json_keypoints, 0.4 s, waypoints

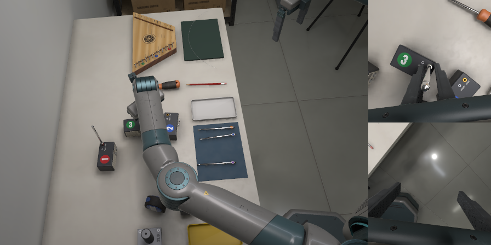R 721 -334 213, 0 0 -100, 0 -100 0, 128. L 841 284 71, 23 0 -97, 4 -100 1, 22. Camera 228 550 1126, 41 -30 -86, -64 -77 -4
{"right": {"points": [720.9, -334.0, 332.9, 720.8, -260.2, 212.8, 720.6, -408.2, 213.0]}, "left": {"points": [814.1, 283.5, 187.8, 842.2, 262.6, 71.1, 840.3, 305.0, 70.8]}}

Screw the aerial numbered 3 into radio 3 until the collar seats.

{"right": {"points": [721.1, -334.2, 332.4, 721.0, -260.3, 212.3, 720.9, -408.3, 212.4]}, "left": {"points": [830.0, 254.6, 190.0, 862.9, 265.1, 73.2, 828.4, 289.8, 73.4]}}
